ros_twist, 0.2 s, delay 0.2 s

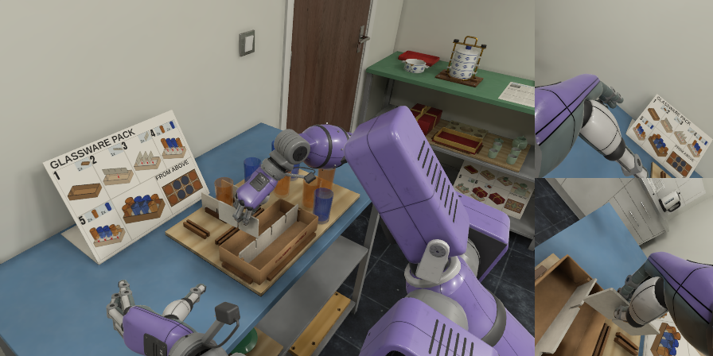R 572 -51 144, 35 -2 -94, 16 99 4, 0, tips 15 38 124, 24 52 126, 6 53 125, -10 43 56. L 484 338 317, 52 -79 -32, -84 -54 -5, 96, tips 15 12 123, 21 -106 124, 4 -106 125, -13 -107 122. Base. Camera 152 630 815, 39 -73 -56, -87 -49 3

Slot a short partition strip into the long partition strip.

right_twist: {linear: {x: -0.057, y: 0.003, z: -0.037}, angular: {x: 0.02, y: -0.01, z: -0.01}}
right_gripper: {position: 0.000}
right_thumb: {thumb_x: 0.000, thumb_y: 0.000, thumb_z: 0.000}
right_index: {index_x: 0.000, index_y: 0.000, index_z: 0.000}
right_middle: {middle_x: 0.000, middle_y: 0.000, middle_z: 0.000}
right_ring: {ring_x: 0.000, ring_y: 0.000, ring_z: 0.000}
left_twist: {linear: {x: 0.000, y: 0.000, z: 0.000}, angular: {x: 0.00, y: 0.00, z: 0.00}}
left_gripper: {position: 0.096}
left_thumb: {thumb_x: 0.000, thumb_y: 0.000, thumb_z: 0.000}
left_index: {index_x: 0.000, index_y: 0.000, index_z: 0.000}
left_middle: {middle_x: 0.000, middle_y: 0.000, middle_z: 0.000}
left_ring: {ring_x: 0.000, ring_y: 0.000, ring_z: 0.000}
cmd_vel: {linear: {x: 0.000, y: 0.000}, angular: {z: 0.00}}
